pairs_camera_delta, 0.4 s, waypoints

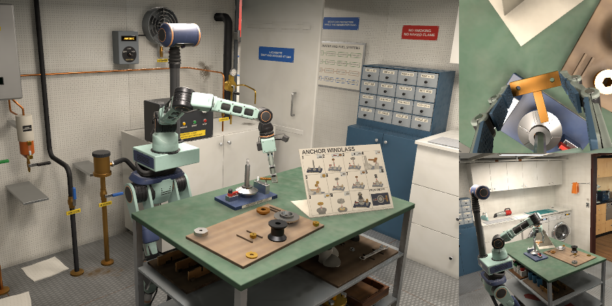R 199 101 2011, 18 95 26, -4 27 -96, 80. Base. Camera 1640, 3 -96 -28

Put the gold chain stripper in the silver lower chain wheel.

position x=-25 y=-16 z=+52 rotation rx=+1.3 ry=-24.8 rz=-7.1 grip=-10
